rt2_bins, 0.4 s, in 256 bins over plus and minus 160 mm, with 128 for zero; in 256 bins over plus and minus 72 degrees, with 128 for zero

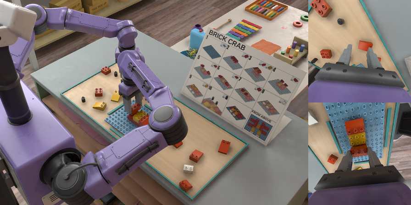R 456 16 77, 0 0 -100, -99 -11 0, 46. L 567 191 69, 0 -1 -100, 74 -67 1, 46. Base. Camera -112 -772 1004, 47 55 -68, 76 -65 0

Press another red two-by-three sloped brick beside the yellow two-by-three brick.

0 128 126 118 128 128 128 156 128 128 128 128 128 128 129 128 128 128
